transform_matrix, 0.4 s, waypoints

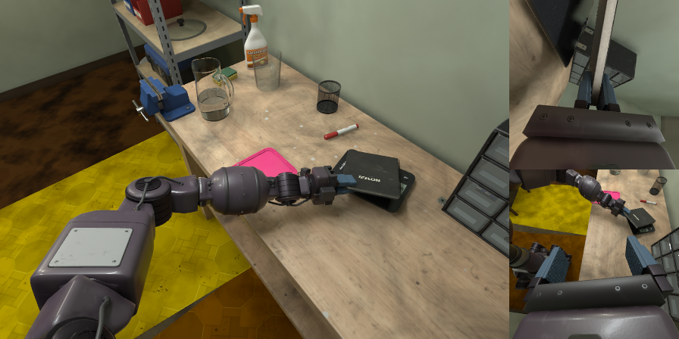R 609 -80 1296, -11 89 -45, 97 20 16, 94. L 782 359 962, 89 -45 -12, 21 17 96, 13. Camera 306 33 1632, 33 58 -74, 82 -56 -7
right matrix: -0.235 0.966 -0.109 0.609 0.414 0.201 0.888 -0.080 0.879 0.164 -0.447 1.296; gripper: 0.094
left matrix: 0.410 0.214 0.887 0.782 0.878 0.171 -0.447 0.359 -0.247 0.962 -0.118 0.962; gripper: 0.013

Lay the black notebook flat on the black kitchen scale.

right matrix: -0.233 0.966 -0.113 0.609 0.415 0.204 0.887 -0.079 0.880 0.160 -0.448 1.296
left matrix: 0.421 0.203 0.884 0.783 0.875 0.168 -0.454 0.360 -0.240 0.965 -0.107 0.957; gripper: 0.054
